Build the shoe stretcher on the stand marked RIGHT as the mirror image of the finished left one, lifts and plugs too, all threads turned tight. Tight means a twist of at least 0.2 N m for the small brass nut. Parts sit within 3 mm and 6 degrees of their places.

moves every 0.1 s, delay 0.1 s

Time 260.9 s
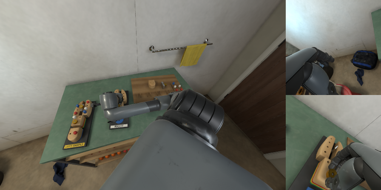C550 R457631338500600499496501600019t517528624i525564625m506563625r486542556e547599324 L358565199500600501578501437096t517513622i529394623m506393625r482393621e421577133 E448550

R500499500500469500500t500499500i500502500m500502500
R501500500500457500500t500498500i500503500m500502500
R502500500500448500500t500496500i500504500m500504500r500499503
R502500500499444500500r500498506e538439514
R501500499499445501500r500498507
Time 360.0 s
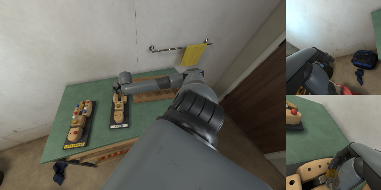C550 R454634367500600498443501582016t517530623i525563625m506562625r487542557e557580334 L358564199500600501578501437096t517513622i529394623m506393625r482393621e421577133 E448550

R501499501501551499500
R501499500501550499500
R501499500501542499500
R500499499501532499500
R501499499501518499500t500512497i500493498m500495498r500501500
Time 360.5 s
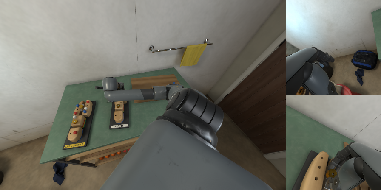C550 R454635368499600499525501597017t517529623i525563625m506562625r487542557e537595330 L358565199500600501578501437096t517513622i529394623m506393625r482393621e421577133 E448550

R501499499500507500500t500509497i500494498
R501499500500501500500t500511497
Rt500513497i499493498m500494498
R501499499t500511497i500494498m500495498
R501499499500497500500t500504499i500498499m500498499
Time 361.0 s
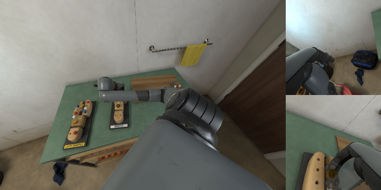C550 R454634368499600499536501593017t516529623i525563625m506562625r486543557e535596330 L358565199500600501578501437096t517513622i529394623m506393625r482393621e421577133 E448550

R500498499500494500500t500499500i500501500m500501500
R500498499500485500500t500498500i500501500m500501500
R500499499500474500500t500498500i500501500m500502500e526484508
R500500499500460500500t500498500i500502500m500502500
R501500499500449500500t500496500i500503500m500503500
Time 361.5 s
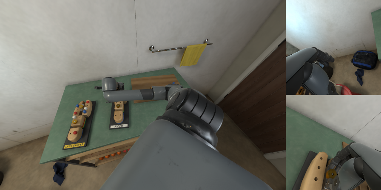C550 R454634367500600500499500600022t517527623i525565625m506565625r486543557e545590332 L358565199500600501578501437096t517513622i529394623m506393625r482393621e421577133 E448550

R501500499500444500500t500497500i500503500
R501500499499443500500t500499500i500503500m500504500r500499504e539455508
R501500499499444501500r500499505
R500499500499446501500r500499505
R500499500499453501500r500499505e501450514
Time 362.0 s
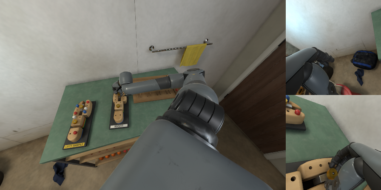C550 R454634367501600500414501551028t517524623i526569625m506570625r487542561e562568337 L358564199500600501578501437096t517513622i529394623m506393625r482393621e421577133 E448550

R500498501499462501500r500499505e491452515
R501499502499466501500r500499504e486460513
R501499503499468501500
R501499502500467501500
R500500500499465500500
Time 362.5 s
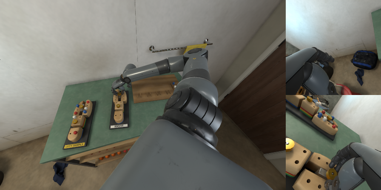C550 R455634367500600501401500489029t517525623i526569625m506570625r487540566e556553343 L358565199500600501578501437096t517513622i529394623m506393625r482393621e421577133 E448550

R499499499499462500500e480514506
R499499499499455500500
R499499500499447500500
R499500500499443500500
R499500500499442499500
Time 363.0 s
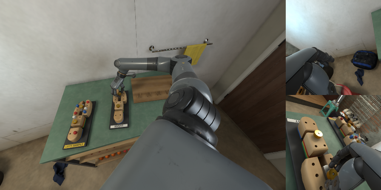C550 R454634367498600500444499417029t517525623i526569625m506570625r487540567e539564346 L358564199500600501578501437096t517513622i529394623m506393625r482393621e421577133 E448550

R499500500500442499500e443508502
R499499500500444499500
R499498500500453499500
R500499499500465498500
R500500500501480499500
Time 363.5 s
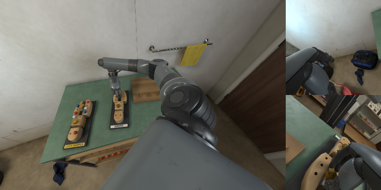C550 R454634367499600499530499405029t517525623i526569625m506570625r487540567e517567346 L358565199500600501578501437096t517513622i529394623m506393625r482393621e421577133 E448550

R500500500
R501500500500499499500
hold
hold
R499500500t500502500i500497500m500496499
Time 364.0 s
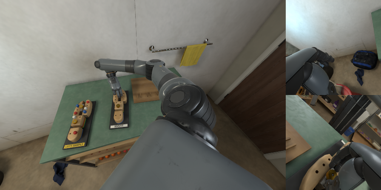C550 R454634367500600499536499407029t517525623i526569625m506570625r487540567e515567346 L358565199500600501578501437096t517513622i529394623m506393625r482393621e421577133 E448550

R499500500501502500500t500505500i500495500m500494499
R499501500501503500500
R500501500500503500500t500504500i500495500m500495500
R500500500500504500500t500499500i500499500m500496500
R500500500500505500500m500496500
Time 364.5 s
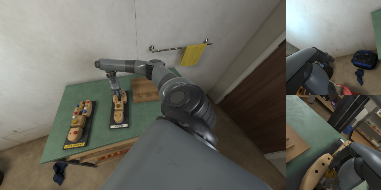C550 R454634367500600500532500405020t516528624i525565625m506563625r487540567e515567346 L358565199500600501578501437096t517513622i529394623m506393625r482393621e421577133 E448550

R500500500500508500500t501503499i500497499m500499499
R500501501500516500500t501510498i499494499m500498499r500500498
R500501501500525501500t501513497i499493498m500497498r500500497
R501500500501537501500m500496498
R501500500501546500500r500500497
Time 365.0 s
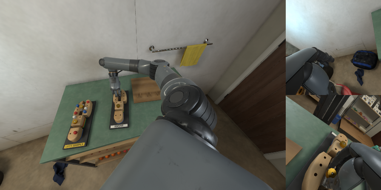C550 R454634368500600501494501400017t516529623i525564625m506562624r487540564e524567346 L358565199500600501578501437096t517513622i529394623m506393625r482393621e421577133 E448550

R500500500500551501500t503512497i499493498r500500497
R500500500500552501500t503513496i499492498m500495498
R500500500501552501500t503515496i499491498m500494498r500500497
R500500500501552500500
R500500500501552501500t503514496i499491497r500501497
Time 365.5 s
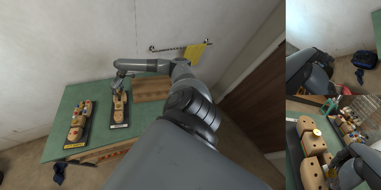C550 R454634368502600501415502447017t516530623i525564625m506562624r487540560e548562344 L358564199500600501578501437096t517513622i529394623m506393625r482393621e421577133 E448550

R501501500501552501500
R501501501503548501500
R501501500505545501500m500495498r500501498
R499501498501551501500
R498500498498557503500
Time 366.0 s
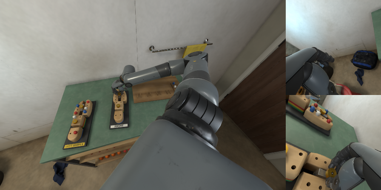C550 R454635368503600502406503534016t516530623i525564624m506561624r487542557e560558340 L358565199500600501578501437096t517513622i529394623m506393625r482393621e421577133 E448550

R498500499499558503500
R498500499501554501500
R498499500502553500500
R498499500501552500500
R499499500501552500500
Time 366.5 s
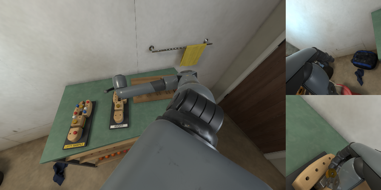C550 R454635368500600498479502598017t516529623i525564624m506561624r486542556e551581336 L358564199500600501578501437096t517513622i529394623m506393625r482393621e421577133 E448550

R499499500501550500500
R498499500501542499500
R498499500501532499500
R499498500501518499500
hold
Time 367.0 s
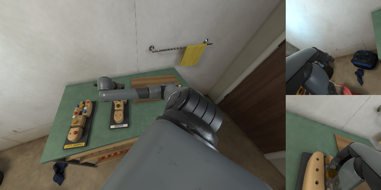C550 R454635367499600499544501590017t516530623i525564624m506561624r486542556e534593333 L358565199500600501578501437096t517513622i529394623m506393625r482393621e421577133 E448550

hold
R499499500500500500500
hold
Rt503511497i499494498m500496498
R498498500500498500500t501504499i500498499m500499499
R497498501500494499500t500499500i500501500m500501500
R497498501500483499500t500499500i500501500m500501500e513489507
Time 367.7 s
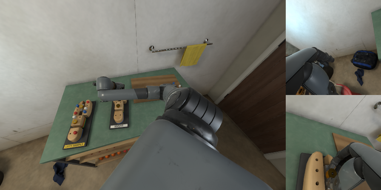C550 R454635367499600499544501590018t516529623i525565624m506562624r486542556e534593333 L358564199500600501578501437096t517513622i529394623m506393625r482393621e421577133 E448550

R498499500500471500500t500498500i500502500m500502500
R500500499500458500500t500498500i500503500m500502500
R500500499499447500500t500497500i500503500m500502500
R501500499499442500500e547458507
R501500499499441501500t500499500m500502500r500500501
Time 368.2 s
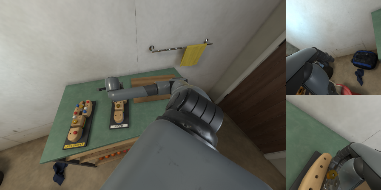C550 R453634367500600499474501597025t515525623i525568624m506566624r486542556e553579337 L358564199500600501578501437096t517513622i529394623m506393625r482393621e421577133 E448550

R501500499499443501500t501500500i500501500m500502500r500499504
R501500500499445501500t501500500m500502500r500498506e514452508
R500499500500453501500m500502500r500498506e501451511
R500498502500462501500r500499506e492456511
R501499502499468500500e486467510
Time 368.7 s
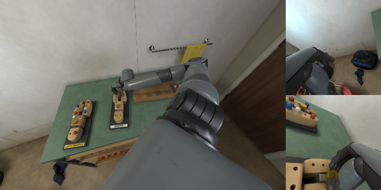C550 R453634367500600500406500534028t516525623i526569624m506569624r487540563e559555341 L358564199500600501578501437096t517513622i529394623m506393625r482393621e421577133 E448550

R502499503499469500500r500500503
R501500502499469500500
R500500500499468500500
R500499500499467500500e483509506
R500499500499460500500
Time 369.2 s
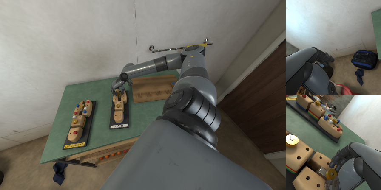C550 R454634367500600500403500476028t516525623i526569624m506569624r487540566e552552344 L358565199500600501578501437096t517513622i529394623m506393625r482393621e421577133 E448550

R499499500499450500500
R499500499499444499500
R499500500499441499500e447522504
R500500500500441499500
R500500499500441499500
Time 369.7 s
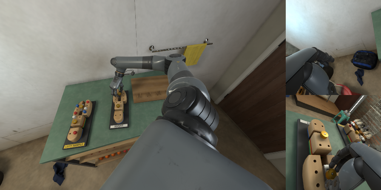C550 R454634368498600500463499407028t516525623i526569624m506569624r487540566e529563347 L358564199500600501578501437096t517513622i529394623m506393625r482393621e421577133 E448550

R500500499500447498500e452504497
R499499500500458498500
R500499501501474498500
R501499500501489498500
R501499500500497499500
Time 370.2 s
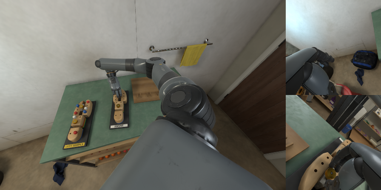C550 R454634368499600500535500406028t516525623i526569624m506569624r487540566e515565346 L358565199500600501578501437096t517513622i529394623m506393625r482393621e421577133 E448550

hold
hold
R500501500501501499500t500504500i500496500m500496500
R502502500501503499500
R502502499500503500500t500504500i500496500m500496500
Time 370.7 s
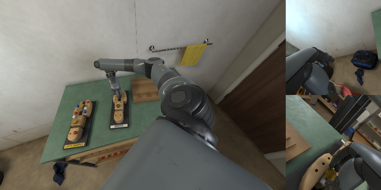C550 R454634368500600500536500407025t516526623i525567624m506567624r487540566e514565346 L358565199500600501578501437096t517513622i529394623m506393625r482393621e421577133 E448550

R501500500500503500500t500503500i500496500m500495500
R500500500500504500500t501498500i500496500
R500500500500506500500i500501500m500495500
R500500500500513500500t501504499i500498499m500499499
R500501500500522500500t501511498i500495499m500497498r500501498
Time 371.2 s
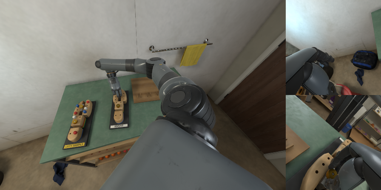C550 R454635368500600500527500404021t517526623i525565625m506563625r487540566e517565347 L358565199500600501578501437096t517513622i529394623m506393625r482393621e421577133 E448550

R501501501500532500500t501517496i499492498m500494497r500500497
R501500500500543501500m500493497
R501500500500550501500t502515496i499492498m500492497r500500497
R501500500500552501500r500500497
R501501500501552501500r500500497
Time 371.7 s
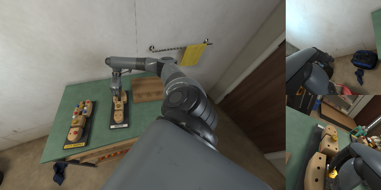C550 R454635368500600500456500410018t516529623i525563625m506563624r487540563e536563347 L358565199500600501578501437096t517513622i529394623m506393625r482393621e421577133 E448550

R500501500501552500500r500500497
R500500500501552500500
R501501501501552500500r500501497
R502501502504548501500
R503503501507541501500
